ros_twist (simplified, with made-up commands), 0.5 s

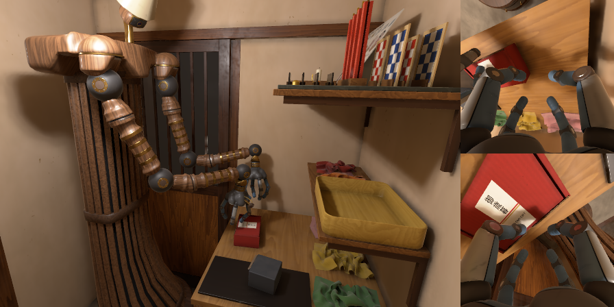R 527 116 921, -17 2 -99, -98 -12 16, 68, tips 0 -44 180, 43 0 179, 0 43 179, -43 0 179. L 622 317 975, 12 -24 -96, -47 84 -26, 70, tips 0 45 179, 45 0 179, 0 -45 179, -45 0 179. Base. Camera 815 -1073 1624, -25 93 -26, 97 26 2

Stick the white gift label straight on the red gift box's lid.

right_twist: {linear: {x: -0.010, y: -0.001, z: -0.030}, angular: {x: 0.00, y: 0.00, z: 0.00}}
right_gripper: {position: 0.067}
right_thumb: {thumb_x: 0.000, thumb_y: 0.002, thumb_z: -0.002}
right_index: {index_x: 0.000, index_y: 0.000, index_z: 0.000}
right_middle: {middle_x: 0.000, middle_y: 0.000, middle_z: 0.000}
right_ring: {ring_x: 0.000, ring_y: 0.000, ring_z: 0.000}
left_twist: {linear: {x: 0.000, y: 0.000, z: 0.000}, angular: {x: 0.00, y: 0.00, z: 0.00}}
left_gripper: {position: 0.071}
left_thumb: {thumb_x: 0.000, thumb_y: 0.000, thumb_z: 0.000}
left_index: {index_x: 0.000, index_y: 0.000, index_z: 0.000}
left_middle: {middle_x: 0.000, middle_y: 0.000, middle_z: 0.000}
left_ring: {ring_x: 0.000, ring_y: 0.000, ring_z: 0.000}
cmd_vel: {linear: {x: 0.000, y: 0.000}, angular: {z: 0.000}}
